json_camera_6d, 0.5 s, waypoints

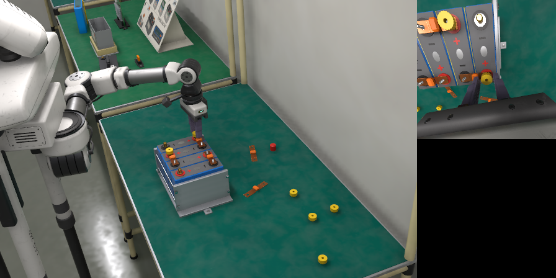R -41 -26 1817, 8 82 56, -46 -47 75, 30. Base. Camera 1160, -8 -82 -57
{"arm": {"position": [-0.041, -0.026, 1.817], "rotation": [-0.882, 0.323, -0.342, -0.464, -0.470, 0.751], "gripper": 0.030}, "base": [0.000, 0.000, 0.000]}

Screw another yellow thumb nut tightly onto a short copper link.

{"arm": {"position": [-0.030, -0.041, 1.797], "rotation": [-0.811, 0.385, -0.441, -0.580, -0.421, 0.698], "gripper": 0.037}, "base": [0.000, 0.000, 0.000]}
